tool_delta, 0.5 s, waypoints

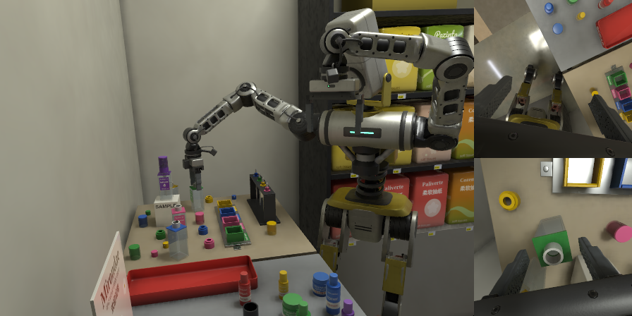R -194 462 1411, 0 100 0, 40 0 -92, 70. L 236 159 891, 0 100 0, -86 0 51, 110. Base. Camera 1395, -1 24 97, 100 5 0

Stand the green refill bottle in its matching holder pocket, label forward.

R500500526500500500500 L500500500 B500500500
